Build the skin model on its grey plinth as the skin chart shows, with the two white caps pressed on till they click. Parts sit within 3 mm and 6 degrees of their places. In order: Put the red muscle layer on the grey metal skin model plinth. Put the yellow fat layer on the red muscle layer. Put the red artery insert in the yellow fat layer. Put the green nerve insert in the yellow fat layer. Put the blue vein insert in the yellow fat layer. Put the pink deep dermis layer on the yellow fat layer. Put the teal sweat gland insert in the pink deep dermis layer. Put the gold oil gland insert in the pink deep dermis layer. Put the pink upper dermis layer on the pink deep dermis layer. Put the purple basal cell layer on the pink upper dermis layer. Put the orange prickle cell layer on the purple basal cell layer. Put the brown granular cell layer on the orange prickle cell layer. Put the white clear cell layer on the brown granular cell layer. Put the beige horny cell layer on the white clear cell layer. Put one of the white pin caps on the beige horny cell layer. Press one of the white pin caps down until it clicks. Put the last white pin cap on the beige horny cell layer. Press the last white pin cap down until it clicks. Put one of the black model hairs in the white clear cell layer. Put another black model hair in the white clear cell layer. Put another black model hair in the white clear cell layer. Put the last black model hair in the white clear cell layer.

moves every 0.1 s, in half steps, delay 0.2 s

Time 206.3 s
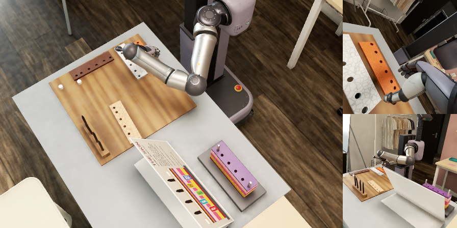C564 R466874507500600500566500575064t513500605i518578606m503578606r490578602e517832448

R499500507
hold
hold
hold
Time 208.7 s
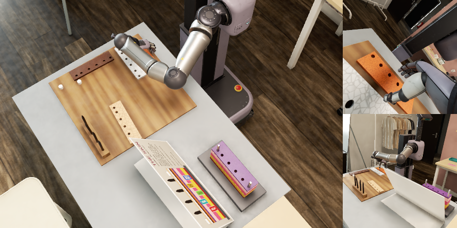C564 R461881520500600500582500557064t513500605i518578606m503578606r490578602e498831454

R505528502
hold
R503502501
hold
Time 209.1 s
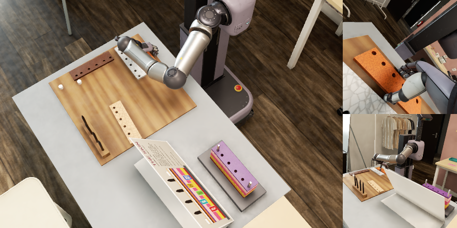C564 R463888521500600500583500556064t513500605i518578606m503578606r490578602e498831455

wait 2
R499500498t500508500i500493500m500492500r500491500
R496500497t500512500i500490500m500490500r500489500
R495500496t500504500i499500500m500497500r500496500
Rt500507500i500498500m500498500r500499500
Rt501520498i500491499m500496499r500497500
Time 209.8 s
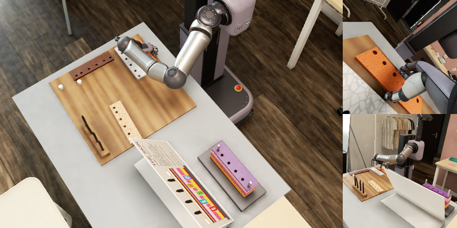C564 R463888521500600500583500556053t513506605i518572606m503572605r490571602e497831455

Rt502531494i500483498m501491498
Rm501490498r500495500
Rt502531492i499481497m500488498r500494500
hold
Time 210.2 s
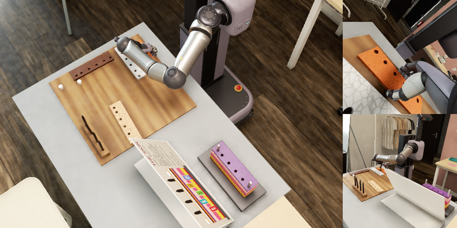C564 R462888520500600500583500556049t513509605i518571605m503572605r490571602e497831455

R503494501t501531492
R504470495t500530493i500483498m501490499
R511444490500498500500t500527494i500485498m501491499
R517440477500486500500t499524496i500487499m501492499r501496500e543506479
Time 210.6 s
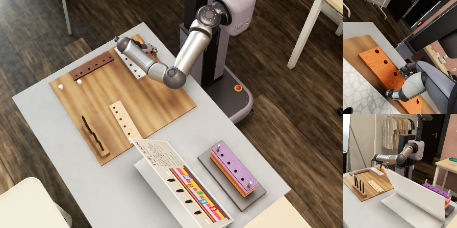C564 R462888520500600500583500556049t514509605i517571605m503570605r489570602e497831455

R528452463500474500500t499521497i500489499m500493499e566512475
R536466447500462500500t499520497i500490499r500497500
R544470437500458500500t499519497m500494499
R545472431500456500500
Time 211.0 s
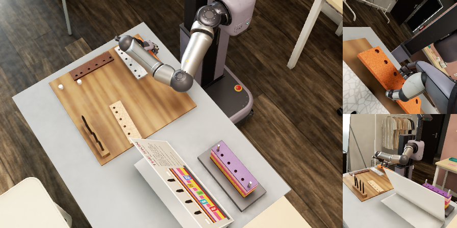C564 R465879516500600500577500564050t514508605i517571605m503571605r490570602e504832452

R547472430499456498500t499522496i500488499m501493499
R547472430497456499500t499525496i500487499m501492499r501496499
R547472430497456499500e620500500
R547472430500456500500e614498510
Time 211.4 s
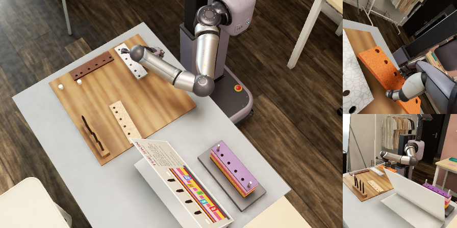C564 R473874503500600500557500582049t513508604i517571605m503571605r489570602e524832447

R547474430500456500500e613496517
R547474430500456500500e603492525
R547472430500456500500
R546472428500454500500
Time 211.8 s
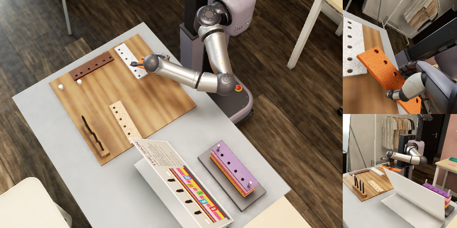C564 R481869491499600500532500595049t513508604i518570605m504571605r490570602e545831448

R545472431499454498500
R545474431499456498500
R545472431500456500500e567492542
R547472430498456501500
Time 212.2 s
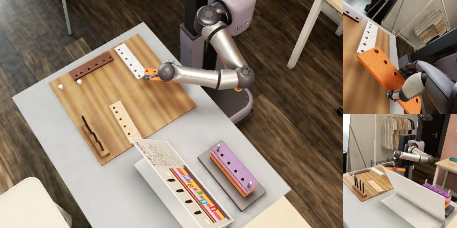C564 R489865478500600500504500600049t513508605i518570605m504571605r490570602e563829454

R547472430500456500500
R548474432499456498500
R545472431500456500500e542490537
R545472431500456500500
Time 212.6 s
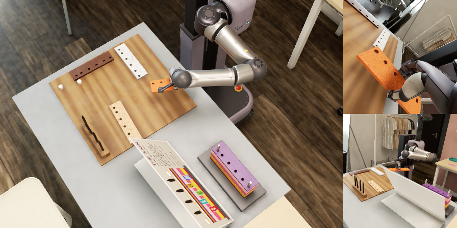C564 R497860465499600500477500597049t513508605i518570605m504571605r490570602e575827461

R545472431500456500500
R545472431497454499500
R546472433497454499500
R546472433500456500500t501525496m500492499e522486525
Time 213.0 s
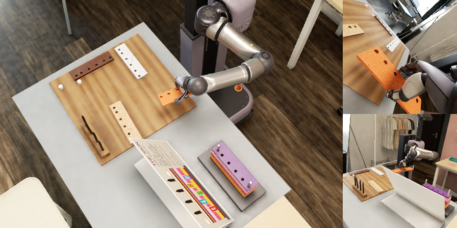C564 R505855452500600500452500588049t513508605i518570605m504571605r490570602e582825468

R548472432500456500500e518490522
R547472430500456500500e513490516
R545472431498454501500e512490514
R545472431498456501500e506496508
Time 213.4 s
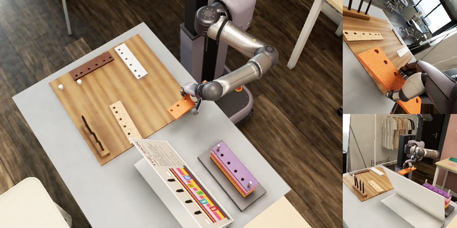C564 R513851440500600500430500571049t513508605i518571605m503571605r490570602e586822472

R546472433500456500500e505500504
R546472433500456500500e502500499
R545472431500454500500e501494502
R545472431499454498500e500488500
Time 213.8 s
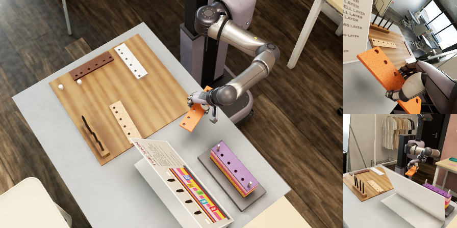C564 R521846427500600500413500549049t513508605i518571605m503571605r490570602e587821474

R545470431499456498500
R546472433499456498500
R546472433498456501500
R546472433498456501500
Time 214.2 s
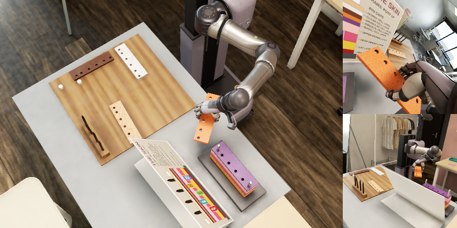C564 R528841414500600500403500523049t513508605i518571605m503571605r490570602e587819474

R543470432498456501500e488482490
R543470432500454500500e484482483
R545470431500454500500e482482482
R545470431499456498500e480476483
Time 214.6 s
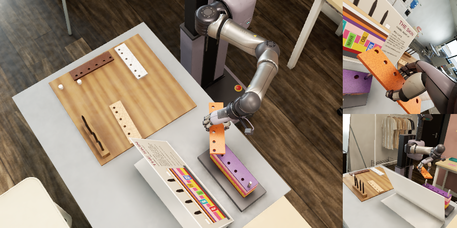C564 R536837402500600500400500496049t513508605i518571605m503571605r490570602e586815472

R544474434497456499500e479476482
R542474437497456499500e478480480
R538478444498454501500
R531484456500454500500
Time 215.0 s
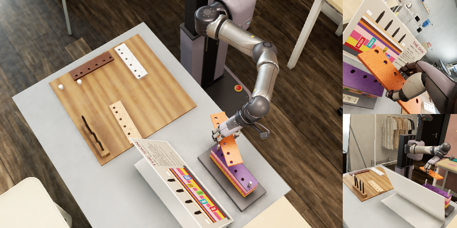C564 R544832389500600500405500469049t513508605i518571605m503571605r490570602e582812469

R522490468500458500500
R514494484499472498500
R506496495497486499500
hold
